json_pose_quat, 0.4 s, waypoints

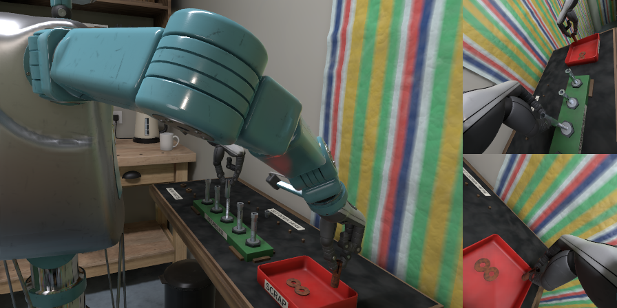R 471 -383 105, 0 -1 -100, 100 6 0, 2, tips 16 35 124, 16 58 126, 7 45 63. L 433 9 151, 0 0 -100, -81 59 0, 3, tips 16 -33 124, 17 -57 126, 6 -45 62. Base. Camera 37 -815 422, 43 88 -21, 90 -43 4
{"right": {"position": [0.471, -0.383, 0.105], "rotation": [0.001, 0.687, 0.727, -0.003], "gripper": 0.002, "thumb": [0.016, 0.035, 0.124], "index": [0.016, 0.058, 0.126], "middle": [0.007, 0.045, 0.063]}, "left": {"position": [0.433, 0.009, 0.151], "rotation": [0.001, -0.451, 0.892, 0.000], "gripper": 0.003, "thumb": [0.016, -0.033, 0.124], "index": [0.017, -0.057, 0.126], "middle": [0.006, -0.045, 0.062]}, "base": [0.000, 0.000, 0.000]}

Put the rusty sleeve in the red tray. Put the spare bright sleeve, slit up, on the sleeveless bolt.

{"right": {"position": [0.466, -0.380, 0.091], "rotation": [0.001, 0.684, 0.730, -0.003], "gripper": 0.000, "thumb": [0.017, 0.045, 0.121], "index": [0.018, 0.047, 0.122]}, "left": {"position": [0.434, 0.008, 0.145], "gripper": 0.000, "thumb": [0.018, -0.043, 0.121], "index": [0.018, -0.046, 0.122]}}
